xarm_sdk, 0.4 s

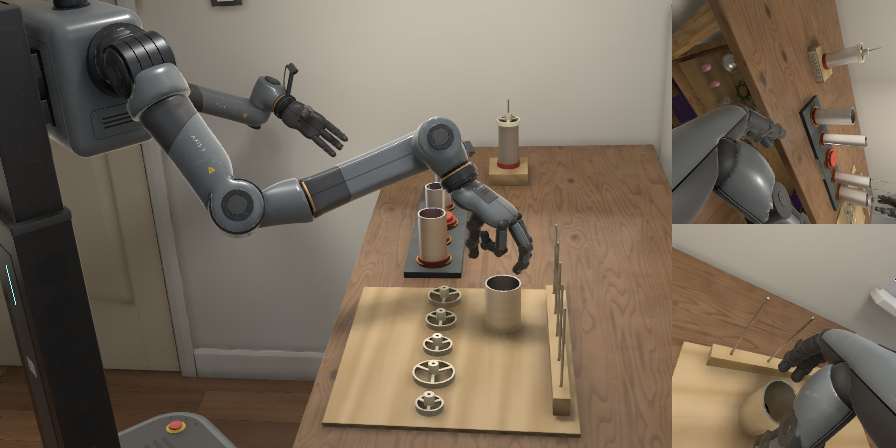R 462 -665 125, -1 1 -100, 27 -96 -1, 72, tips 17 2 124, 28 91 125, 6 91 125, -13 41 67. L 632 95 137, -33 -94 3, -68 26 68, 96, tips 17 13 122, 29 -106 123, 6 -107 125, -18 -107 121. Base. Camera -513 -1656 821, 50 76 -41, 81 -58 -8
right.set_servo_cartesian([461.6, -665.2, 125.2, -179.6, 0.2, 15.6])
right.set_gripper_position(638)
right.move_thumb(17.1, 2.2, 123.8)
right.move_index(27.6, 90.8, 124.9)
right.move_middle(5.6, 90.8, 125.1)
right.move_ring(-13.1, 40.6, 66.5)
left.set_servo_cartesian([632.4, 95.0, 136.8, 87.6, -46.7, -17.8])
left.set_gripper_position(850)
left.move_thumb(16.9, 12.6, 122.0)
left.move_index(29.1, -106.0, 123.5)
left.move_middle(5.6, -106.9, 124.6)
left.move_ring(-18.0, -107.0, 121.0)
base.move(0.0, 0.0, 0.0)

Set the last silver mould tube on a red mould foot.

right.set_servo_cartesian([455.4, -689.4, 119.9, -179.8, 0.3, 15.3])
right.set_gripper_position(640)
right.move_thumb(17.2, 2.3, 123.9)
right.move_index(27.4, 90.6, 124.8)
right.move_middle(5.6, 90.7, 125.1)
right.move_ring(-13.4, 40.7, 66.0)
left.set_servo_cartesian([632.1, 95.3, 136.8, 87.6, -46.7, -17.8])
